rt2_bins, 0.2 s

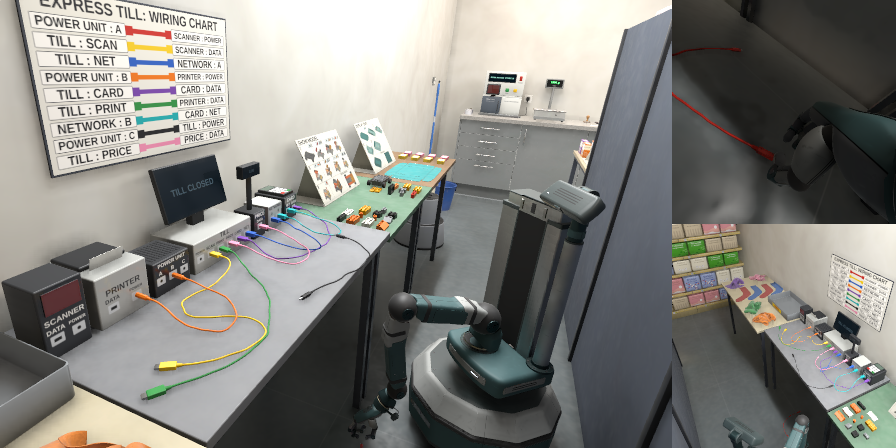R 504 -24 34, 12 23 -97, 90 -43 1, 11, tips 17 29 106, 18 65 108, 6 44 74. Base. Camera 1057 1011 1343, -34 -87 -36, -94 34 5

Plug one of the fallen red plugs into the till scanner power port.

0 127 127 128 128 128 128 226 128 128 128 128 128 128 128 128 128 128 128 128
